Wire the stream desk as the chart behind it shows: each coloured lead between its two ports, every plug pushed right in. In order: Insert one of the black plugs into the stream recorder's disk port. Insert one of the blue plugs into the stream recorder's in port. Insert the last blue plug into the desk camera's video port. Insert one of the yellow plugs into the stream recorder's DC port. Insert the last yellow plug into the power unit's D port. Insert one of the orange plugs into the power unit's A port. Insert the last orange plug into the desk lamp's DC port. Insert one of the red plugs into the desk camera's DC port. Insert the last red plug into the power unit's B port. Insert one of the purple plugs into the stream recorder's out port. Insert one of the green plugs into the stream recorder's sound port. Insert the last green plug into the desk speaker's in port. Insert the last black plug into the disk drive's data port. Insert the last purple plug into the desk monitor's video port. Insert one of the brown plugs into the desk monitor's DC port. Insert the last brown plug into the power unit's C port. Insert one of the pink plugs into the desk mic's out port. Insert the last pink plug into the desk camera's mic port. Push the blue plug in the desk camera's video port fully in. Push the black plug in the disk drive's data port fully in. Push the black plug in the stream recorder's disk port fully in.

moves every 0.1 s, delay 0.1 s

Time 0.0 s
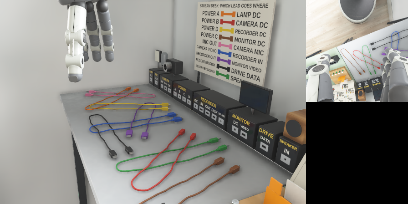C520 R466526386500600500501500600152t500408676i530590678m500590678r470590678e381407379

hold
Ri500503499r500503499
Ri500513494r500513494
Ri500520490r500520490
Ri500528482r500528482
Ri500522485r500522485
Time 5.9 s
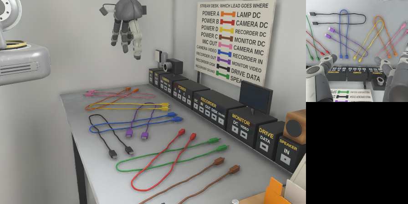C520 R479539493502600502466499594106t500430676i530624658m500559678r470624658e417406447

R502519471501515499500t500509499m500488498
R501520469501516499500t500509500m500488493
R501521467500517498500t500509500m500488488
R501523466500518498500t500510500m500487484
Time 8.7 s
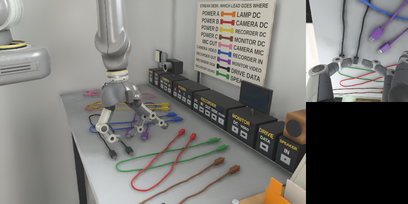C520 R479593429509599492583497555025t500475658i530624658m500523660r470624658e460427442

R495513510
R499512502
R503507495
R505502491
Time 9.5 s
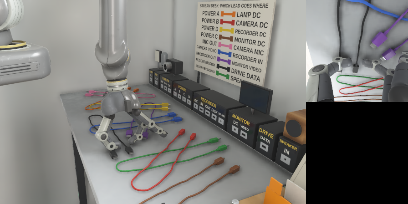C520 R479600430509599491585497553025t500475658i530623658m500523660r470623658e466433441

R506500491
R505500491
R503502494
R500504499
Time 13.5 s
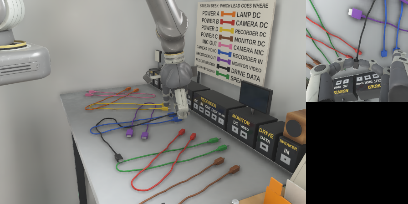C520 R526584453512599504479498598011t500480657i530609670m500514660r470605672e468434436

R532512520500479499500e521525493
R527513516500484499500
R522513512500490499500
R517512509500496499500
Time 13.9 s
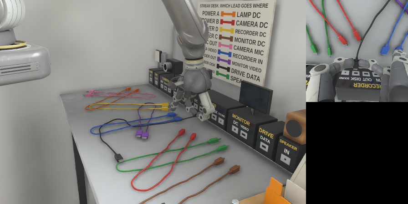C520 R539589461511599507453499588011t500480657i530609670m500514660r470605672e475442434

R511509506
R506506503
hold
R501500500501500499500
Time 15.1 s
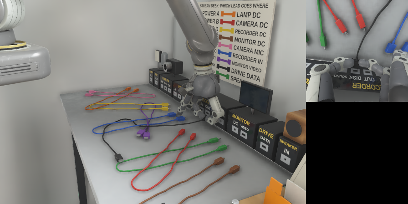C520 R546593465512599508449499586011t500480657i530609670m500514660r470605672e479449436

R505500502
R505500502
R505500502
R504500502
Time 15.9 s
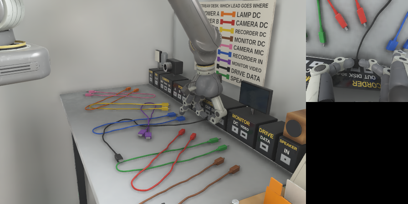C520 R548594466511599508449499586011t500480657i530609670m500514660r470605672e480451436

R508500503500498500500
R509500504500497500500
R508499504500497500500m500478487
R509499504500498500500
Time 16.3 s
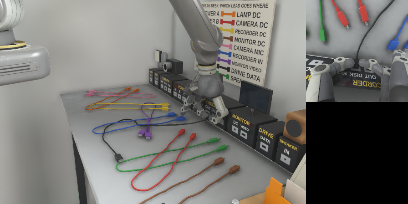C520 R549594466511599508446499584010t500481657i530608670m500515660r470605672e481452435

hold
hold
R504500502
R501500501t500510495m500483491r500502499
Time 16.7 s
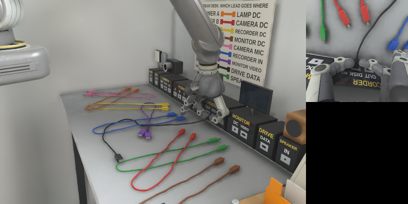C520 R549593466510599509445499583010t500481657i530608670m500515660r470605672e481452435

R500500501t500503498m500494497r500501500
Rt500499500m500501500
Rt500498500m500502500
Rt500497500m500503500
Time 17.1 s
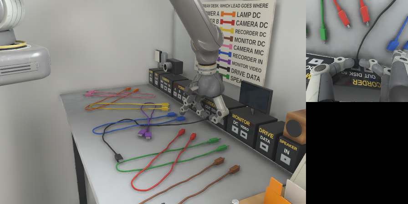C520 R549593466511599509445499583012t500480657i530608670m500516660r470606672e480451435

Rt500496500m500503500
hold
Rt500498500
R500500500500500500500t500501500
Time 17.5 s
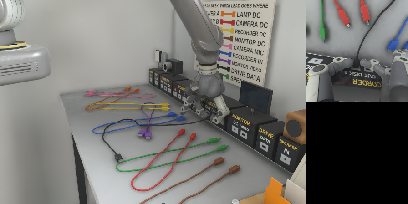C520 R549593466511599509444499583020t500476657i530608670m500519660r470605672e481451435

R499498499t500501500
R497495498
R492490496i500505497m500501499r500506496
R487487495t500498501i500509493m500503500r500512491
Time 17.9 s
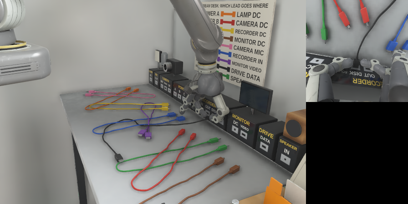C520 R548592465511599509444499583019t500477657i530608670m500520660r470605672e480450434

R479487496i500512491r500509493
R473488501m500503500r500512490
R471493516500502501500r500512491
R473499530500502502500t500497500i500505496m500503500r500510492
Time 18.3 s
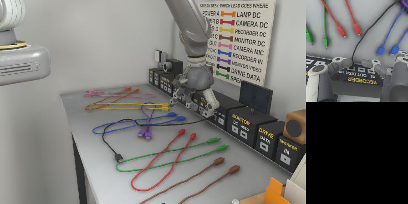C520 R536586467511599509445498584024t500475658i530619662m500523660r470614666e473440435

R475502536500502502500i500505495r500506495
R476502534500502502500r500505496
R483504523i500504496
R491506513
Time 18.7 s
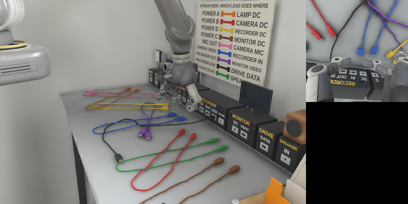C520 R527587480509599509447497585028t500473657i530620661m500525660r470618663e471439443

R496505505r500505496
hold
Rr500503497
Ri500505496
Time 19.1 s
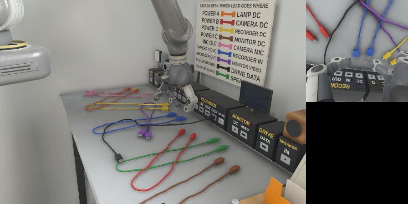C520 R525589482509599509447497585029t500473657i530621661m500525660r470624658e471439446

R500501500
R496503498
R491507495i500501499
R487511491501499500500
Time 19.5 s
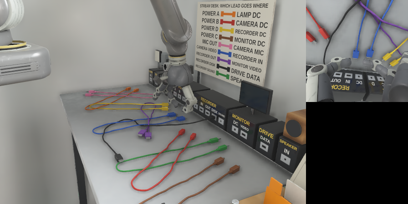C520 R524590481509599509447497585029t500473657i530625657m500525660r470625657e471439446

R483513489501498500500
R484514489500498500500
R486515492500498500500
R491514496
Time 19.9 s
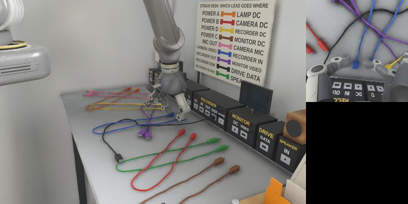C520 R517596477508599510445497584029t500473657i530625657m500525660r470625657e472440445

R499511499
R504507502
R507502504
R509499506
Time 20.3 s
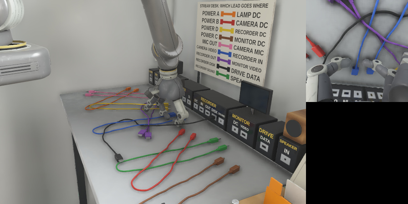C520 R518600477508599510445496583029t500473657i530625657m500525660r470625657e474443446

R509499506
R508500506
R508500506
R508501505
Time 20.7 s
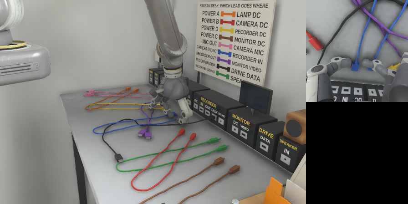C520 R521600480508599510445496583029t500473657i530625657m500525660r470625657e475445446

R508501505
R505503503
R502504501
hold
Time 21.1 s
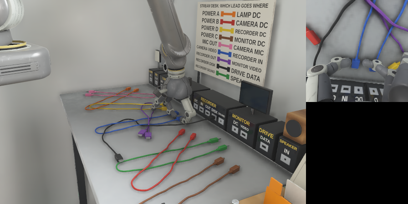C520 R524601481508599510445496583029t500473657i530625657m500525660r470625657e477447447

hold
Rt500503501m500496500
Rt500504501m500495500
hold
Rt500503501m500495500
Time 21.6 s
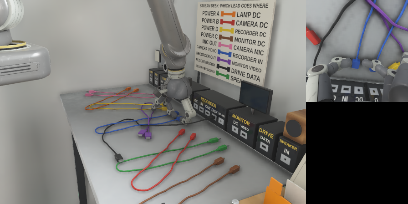C520 R524601481509599510445497583023t500476657i530625657m500522660r470625657e477447447

Rt500503501m500495500
Rm500495500
Rt500500499i500499501m500496498r500499501
Rt500505498i500496504m500490495r500494505
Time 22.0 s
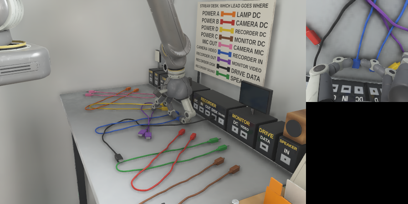C520 R524600481509599510445497583018t500477658i530625657m500519661r470625657e476447447

Rt500509495i500493506m500484491r500493506
Rt500510496i500492507m500483491r500493506
Rt500510496i500489509r500492506
Ri500489509m500484492r500492506
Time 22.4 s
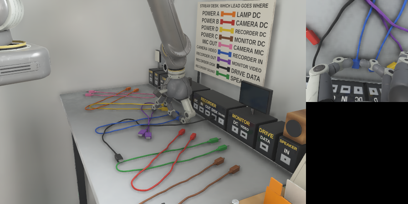C520 R524601482508599511445496583015t500478657i530622660m500517659r470618662e477447446

Rr500492506
Rt500510495i500489508m500483491r500492505
Rr500492505
R500502498t500511495r500492505
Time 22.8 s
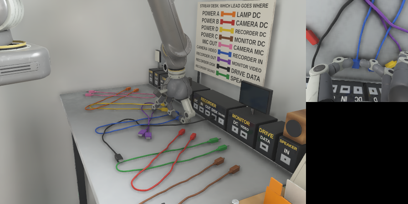C520 R524600482507599511445495583015t500478657i530620661m500517659r470609669e477447445

R500500498i500492506r500492505
R500497498r500492504
R500492498
R500486499i500492506r500496502
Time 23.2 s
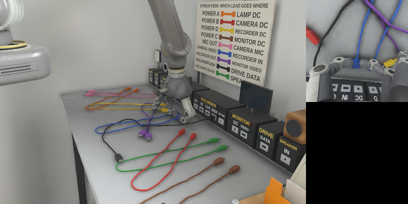C520 R524599481508599511445495583015t500478657i530614665m500517659r470599674e476445445

R501479500i500492505r500496502
R506477500499501499500i500492505
R519483498498504498500
R527494499497505497500i500493504
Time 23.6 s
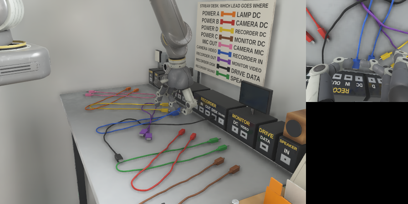C520 R528590481510599509447498585015t500478657i530606671m500517660r470596676e472440446

R524506503
R517511506499501499500
R510509503i500496502r500499500
R505504502
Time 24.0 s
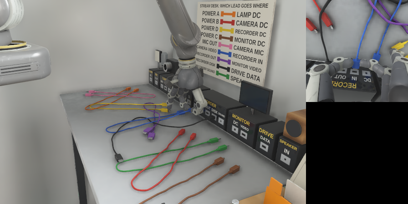C520 R536593482512599506450501586015t500478657i530600674m500517660r470595676e475446449

hold
hold
hold
R502501501501500500500
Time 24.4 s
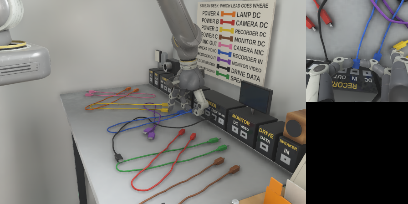C520 R536593483512599506449501586015t500478657i530599675m500517660r470594676e476446449

R505501502
R506500502501499500500
R506500503i500498501
R506500502501500501500
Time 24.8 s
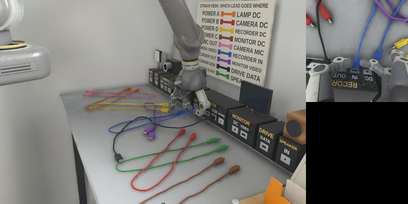C520 R538593483512599508449499586015t500478657i530598675m500517660r470594676e477447448

R505500503
R506499503
R505499503
R505500502500500499500
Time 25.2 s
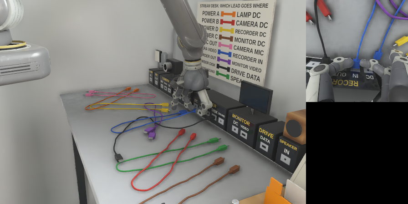C520 R540594484511599509449498586015t500479657i530597676m500517659r470594676e478449447

hold
hold
R506499503t500512494m500480489
R507499503500500500500t500513494m500479488
R508499503500498500500m500478488
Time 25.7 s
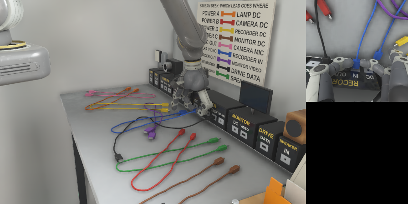C520 R540594484511599509448498585015t500479657i530597676m500517659r470595676e478449447

R510499504500498500500
R510500504500498499500e502504504
R509499504e501503504
R509499504e501503503
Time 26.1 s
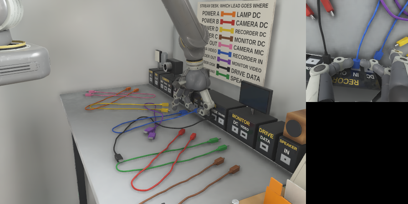C520 R541594484510599509444498583015t500479657i530597676m500517660r470595676e479450447

Re502503502
hold
hold
R505500502
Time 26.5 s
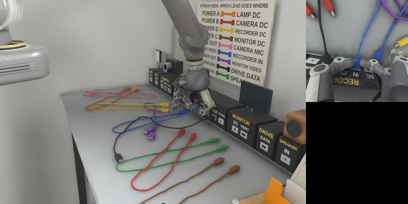C520 R541594484511599509444499583015t500479657i530597676m500517660r470595676e479450447

R501500501500500500500t500509496m500483492
R501500500t500503499m500494498
R501500501t500499500m500501500
Rt500498500m500502500
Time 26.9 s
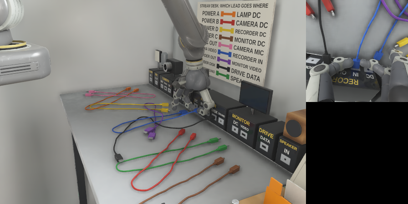C520 R541593484511599509444499583016t500479657i530597676m500518660r470595676e478449447

Rt500497500m500503500
Rt500496500
R501500500m500502500
Rt500498500
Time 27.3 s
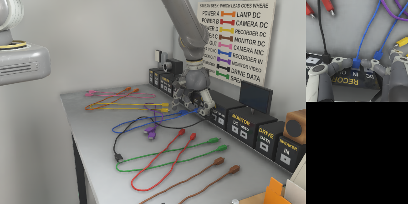C520 R541593484510599509444498583021t500476657i530597676m500520660r470594676e478449447

Rt500501500r500501500
Rt500501500
R500500500500501500500
R497500499500503500500
R495500499499505501500
